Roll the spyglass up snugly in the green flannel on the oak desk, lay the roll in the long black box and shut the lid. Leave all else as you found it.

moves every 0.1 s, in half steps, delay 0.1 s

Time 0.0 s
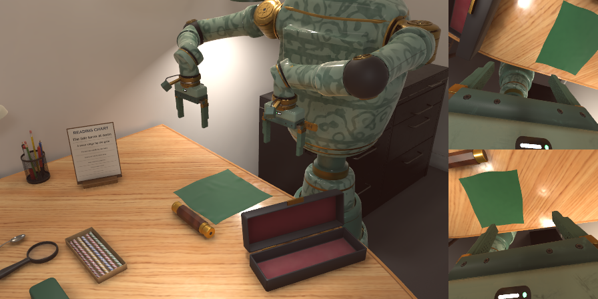C528 R471655586500600500430500572110e472598658 L541656535501600500430501571110e574581475

hold
R500502500 L500502500
R500512500e498510499 L500512500e492492503
R502524501e496520498 L502526501e488496503
R500534500e496530500 L500538500501500498500e489520499
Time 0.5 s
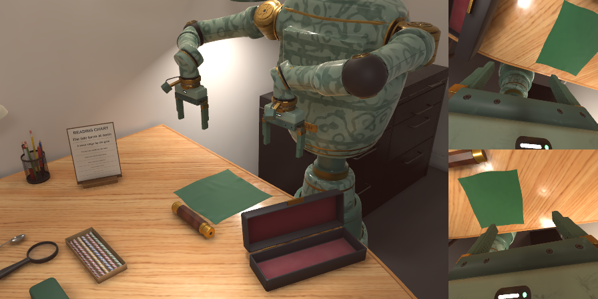C528 R471657586500600500430500572110e472599658 L541658535501600500430501571110e573581475

R500544500e495534497 L498548499504500497500e492544494
R500554500e495540497 L499560497504500497500e493560492
R500550500e495542497 L499560497504500497500e493560492
R500542500500500500500e494538499 L500550500e493554492
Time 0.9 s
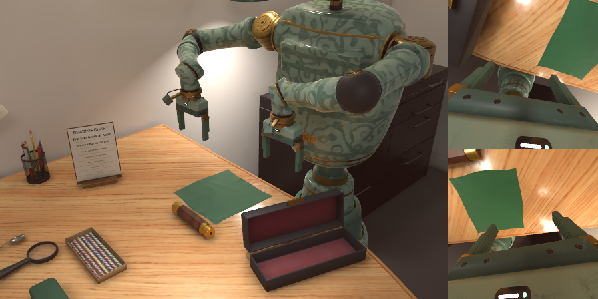C528 R471668586500600501430499572110e471607658 L540670535503600502430501571110e571589474

R502542501e494538499 L500550500502500496500e493556492
R502538501e494536499 L500546500504500497500e493552492
R500542500e494536499 L500550500504500497500e491552491
R500542500e494538499 L501552498504500497500e491556491
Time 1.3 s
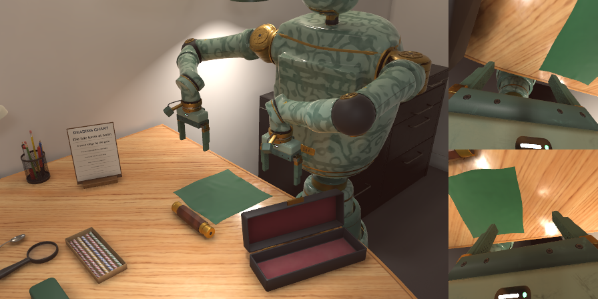C528 R471677586500600500430499572110e470615658 L540681535505600504430501571110e569602472

R500544500501500498500e494540499 L498554499504500497500e491558491
R502542501e494536499 L498550499504500497500e491556491
R502540501e494534499 L500550500502500496500e491556491
R502536501e496532500 L502546501502500496500e491552491
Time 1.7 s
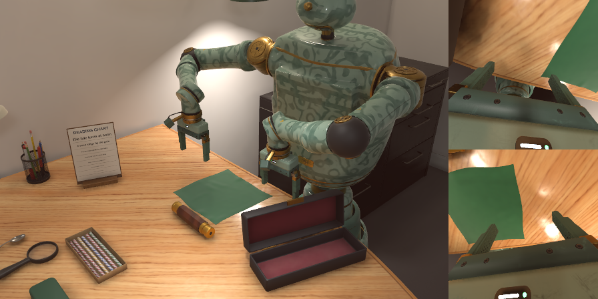C528 R471687586500600501430500572110e469624657 L540693534507600506430501571110e567614470

R500534500e496530500 L500542500504500497500e491548491
R500534500e496530500 L500542500504500497500e492548489
R500534500e496530500 L501544498504500497500e492548489
R502530501499500502500e495528502 L501540498504500497500e489546490
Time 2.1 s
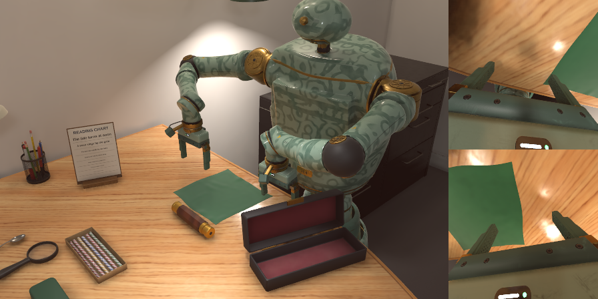C528 R471695586500600501430500572110e468631657 L540703534510599509430501571110e565626468

R502518501e496520503 L500526500e489534490
Re497510501
hold
hold
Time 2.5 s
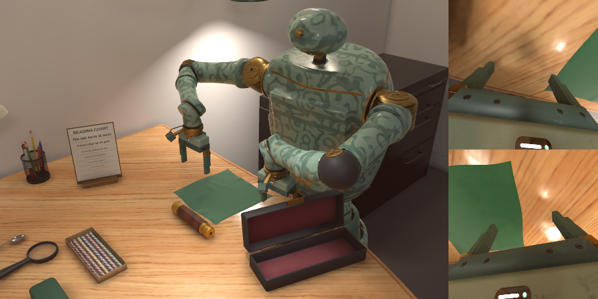C528 R471698586499600500430499572110e467635657 L540707534511599510430500571110e564633466

hold
R500502500
hold
B499495498
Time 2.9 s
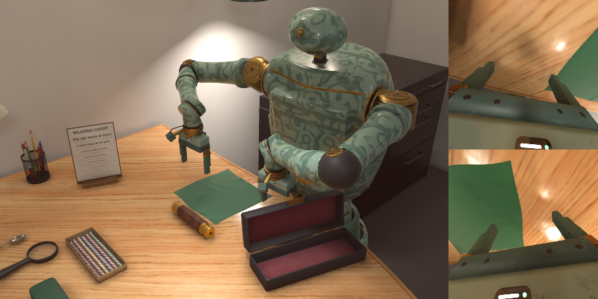C528 R471698586500600500430499572110e467635657 L540708534511599510430501571110e564633466

B498486495
B496477491
R498502504 B495468488
B494461486
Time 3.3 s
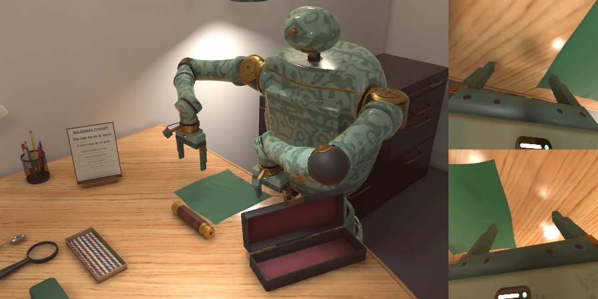C528 R466698595500600501432499573110e464635664 L534708542511599510431500573110e558633471

B493457484
B493456484
B493457484
B493460485
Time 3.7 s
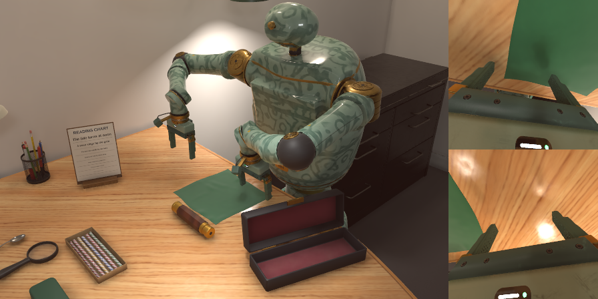C528 R456698617500600500435499576110e458635685 L521708560512599509435501576110e542633488

B494467488
B496474491
B498485494
hold
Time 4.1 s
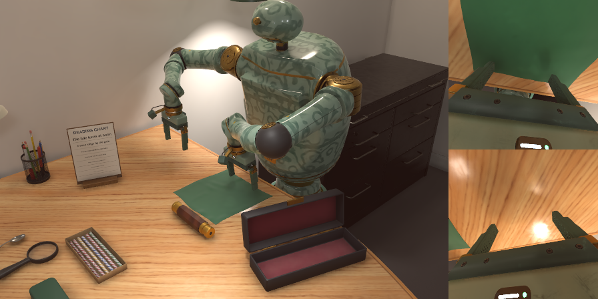C528 R449699633500600500438500578110e453635703 L513708574512599509438501578110e530633503

hold
hold
hold
R504496491500488500496 L489490490500508500500
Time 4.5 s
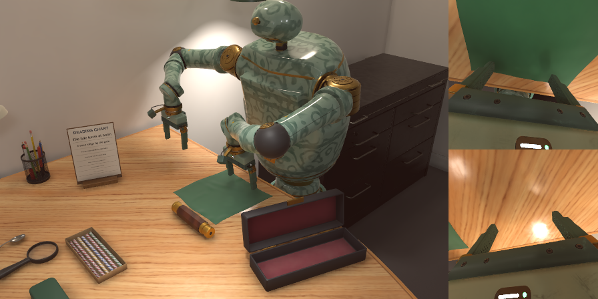C528 R449698633500600501438499579110e453635704 L512708574512599509438501578110e529633504

R510490478500474500487 L477480474499518502492
R515486467500458500500 L461468457500528504500
R519484460500448500492 L448460447500538504495
R521484455500444500500 L443462438500548504500
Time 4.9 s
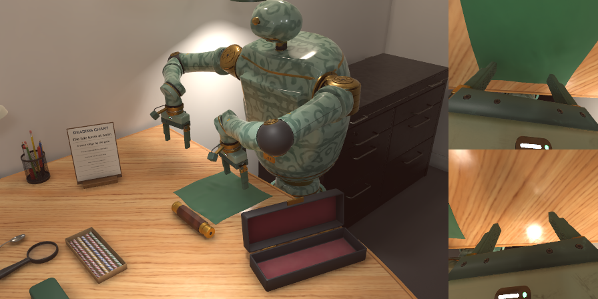C528 R452696628500600500421500561089e450639700 L506702567511599507452499588097e531629502

R522484453500442500491 L445470434500554504494
R520482452499440502500 L448480433501558507500e518510484
R521482455500440500491 L450486432500562509494e521520483
R522482453500440500500 L449490430498564508500
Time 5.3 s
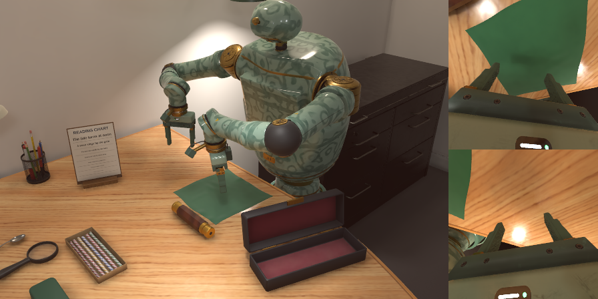C528 R456693617500600500402499520071e445647689 L493696552509599504493497600085e535628498

R522482453500442500491 L448492431499564506494
R521482455500442500500 L448490431498566508500
R521482455500442500492 L450490432500564509494
R521482455500442500500e488514437 L450490432500564509500
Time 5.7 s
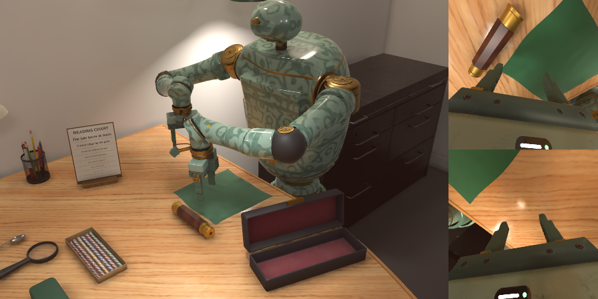C528 R461689607500600500403500474054e440651675 L482694537505600501542497591073e538632496

R520484457500446500496 L452492438498560508497
R516488466498458499500 L461492451499548506500
R510490478498472499500 L474494466500534504500
R507494490500486500500 L486496482498518504500
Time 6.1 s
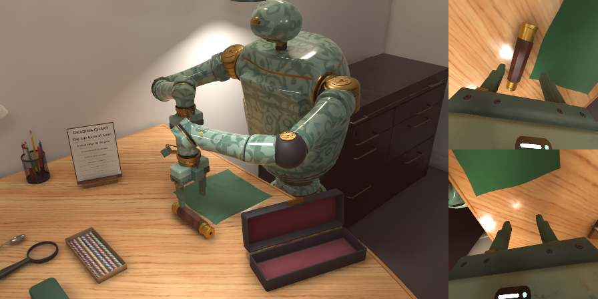C528 R465686598500600500419500441050e438653662 L473692524501600501574498567070e539636496

hold
L499500502
hold
hold
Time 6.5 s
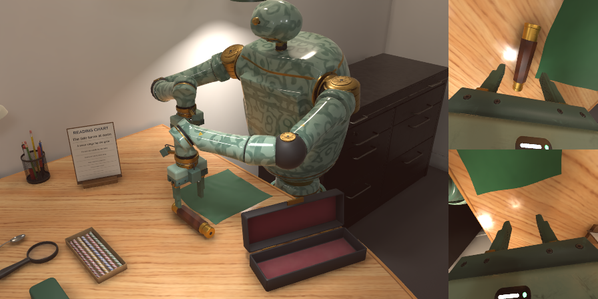C528 R465685597500600500422500438050e438653660 L471692523500600500578500563070e538636496

hold
hold
R501498503 L501498503
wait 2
R502500501
hold
L502506501
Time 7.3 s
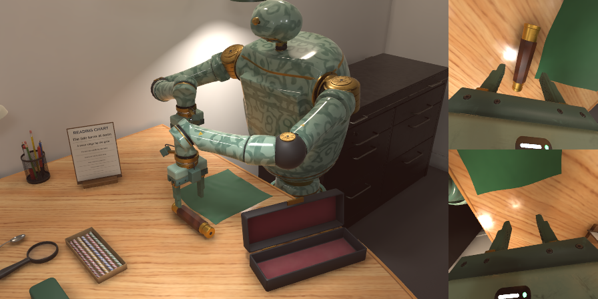C528 R465685597500600500421500438050e438653660 L471692523500600500577500563070e538636496

L503518499
L504534497500500500496
L505550498
L506554501500500500494
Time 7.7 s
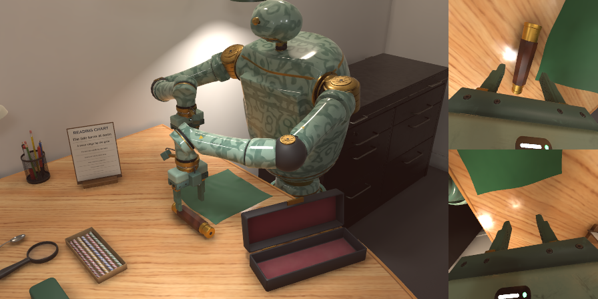C528 R465685597500600500421500438050e438653660 L472697523500600500577500563068e539639496

L504548500
L502538501499500502496
L502530501
L502522501500500500489
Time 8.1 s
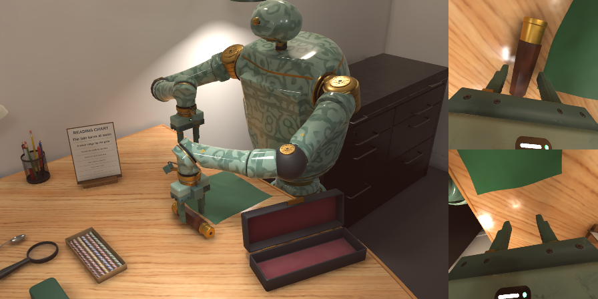C528 R465685597500600500421500438050e438653660 L473707523500600500577500563058e540645498

L502514501
hold
L500500500
L500500500500500500460
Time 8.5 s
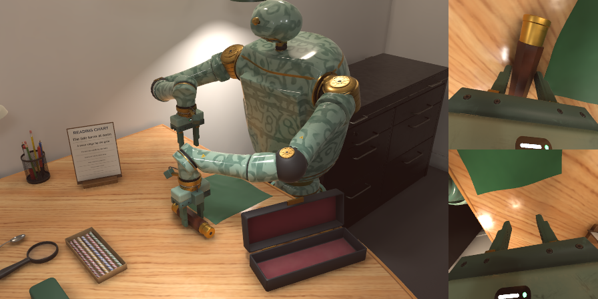C528 R465685597500600500421500438050e438653660 L473711523500600500577500563047e540648498

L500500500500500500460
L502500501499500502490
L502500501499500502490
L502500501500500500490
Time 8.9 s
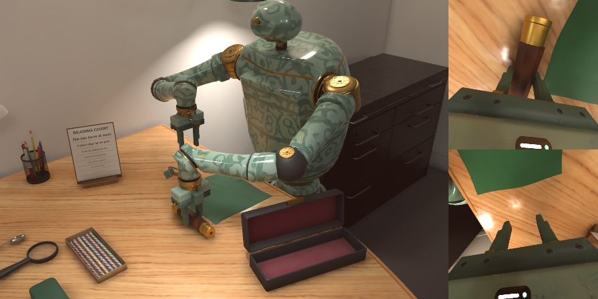C528 R465685597500600500421500438050e438653660 L473711523500600500578500563037e540648498

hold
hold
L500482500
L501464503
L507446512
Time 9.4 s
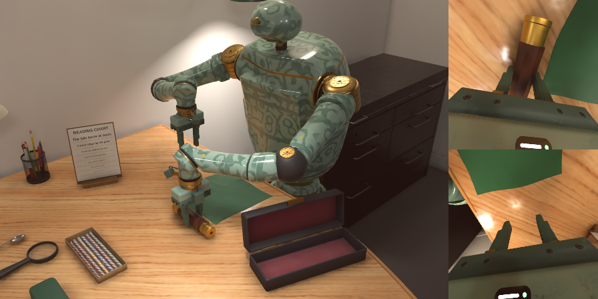C528 R465685597500600500421500438050e438653660 L473710523500600500577500563037e540647498

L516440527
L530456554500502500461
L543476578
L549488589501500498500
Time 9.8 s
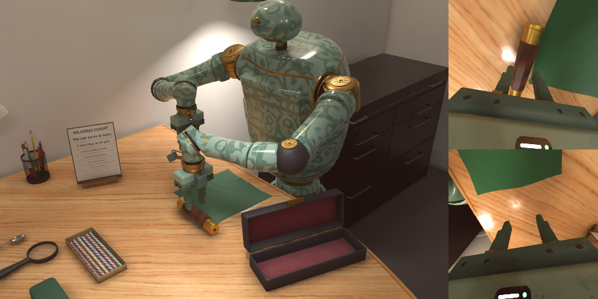C528 R465685597500600500421500438050e438653660 L476699530499600499578501563039e540640496

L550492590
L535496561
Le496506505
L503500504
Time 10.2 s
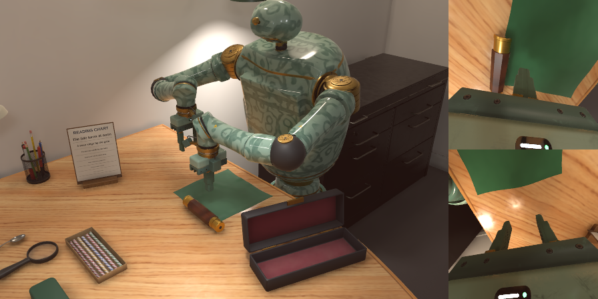C528 R465685598500600500421500438050e438653660 L486697546500600499578501563000e538638497

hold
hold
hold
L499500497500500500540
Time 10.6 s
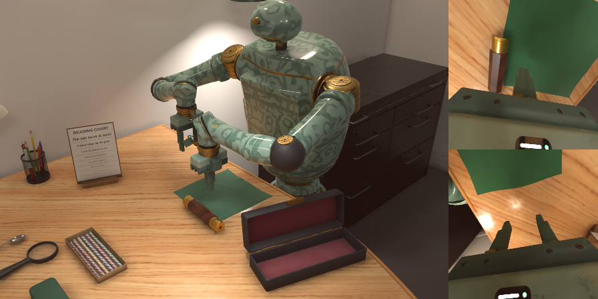C528 R465685597500600500421500438050e438653660 L486697547500600500578500563000e538639497

L496498485500502500540
L490498469500502500540
L485498451500502500540
L483502443500504500540
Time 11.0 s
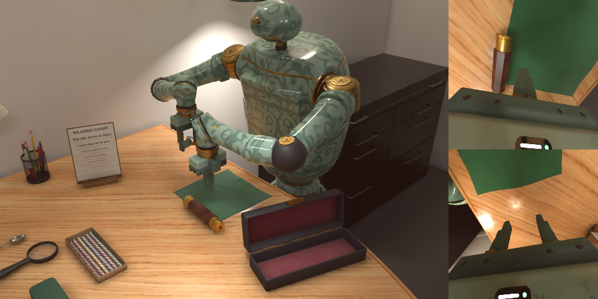C528 R465685598500600500421500438050e438653660 L485697543500600500578500562000e539639496

L484512444500506500540
L485524451499504502534
L491538472499502502500
L498548490500500500493
